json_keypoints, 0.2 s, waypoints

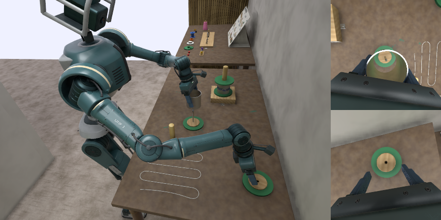R 651 -361 75, 37 -7 -93, -20 -98 -1, 86. L 463 15 160, 25 -13 -96, -46 -89 0, 76. Base. Camera 378 -815 765, -7 78 -62, 100 1 -9
{"right": {"points": [606.1, -352.2, 185.9, 661.3, -309.2, 75.0, 639.8, -412.6, 74.5]}, "left": {"points": [432.3, 30.4, 275.4, 440.9, -27.8, 160.4, 484.8, 57.1, 160.4]}, "base": [0.0, 0.0, 0.000]}

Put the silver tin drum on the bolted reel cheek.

{"right": {"points": [613.4, -361.1, 183.7, 669.6, -320.0, 72.6, 646.0, -423.0, 72.9]}, "left": {"points": [432.0, 30.7, 275.4, 442.9, -23.1, 160.5, 482.2, 53.0, 160.5]}, "base": [-0.1, 0.1, 0.000]}
